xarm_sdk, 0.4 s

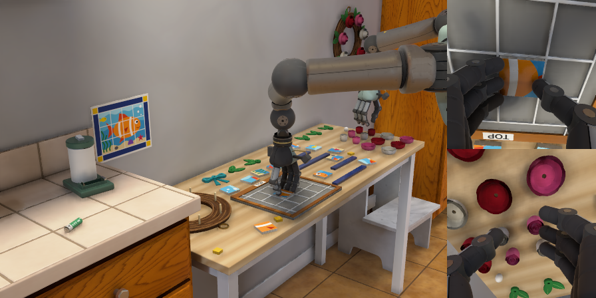R 655 -361 825, 1 1 -100, 15 99 1, 39, tips 0 -29 145, 23 27 146, 0 27 146, -23 27 146. L 530 285 753, 0 0 -100, -14 99 0, 31, tips 0 21 145, 23 -27 146, 0 -27 146, -23 -27 147. Base. Camera -526 1436 1410, 72 -62 -32, -66 -75 -3
right.set_servo_cartesian([654.7, -360.7, 825.0, 179.5, 0.7, 171.3])
right.set_gripper_position(260)
right.move_thumb(0.0, -29.0, 144.8)
right.move_index(23.0, 27.3, 146.5)
right.move_middle(0.0, 27.3, 146.5)
right.move_ring(-23.0, 27.3, 146.5)
left.set_servo_cartesian([529.8, 284.6, 752.9, -179.8, -0.2, -171.7])
left.set_gripper_position(206)
left.move_thumb(0.0, 21.1, 144.7)
left.move_index(23.0, -27.1, 146.4)
left.move_middle(0.0, -27.2, 146.3)
left.move_ring(-23.0, -27.1, 146.5)
base.move(0.0, 0.0, 0.0)

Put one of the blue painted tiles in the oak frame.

right.set_servo_cartesian([654.6, -360.7, 825.1, 179.5, 0.7, 171.3])
right.set_gripper_position(261)
right.move_thumb(0.0, -29.5, 145.4)
right.move_index(23.0, 27.9, 146.3)
right.move_middle(0.0, 27.9, 146.3)
right.move_ring(-23.0, 27.9, 146.3)
left.set_servo_cartesian([529.5, 284.6, 756.5, -179.8, -0.2, -171.7])
left.set_gripper_position(249)
left.move_thumb(0.0, 28.8, 144.6)
left.move_index(23.0, -28.0, 146.5)
left.move_middle(0.0, -27.6, 146.8)
left.move_ring(-23.0, -28.0, 146.5)
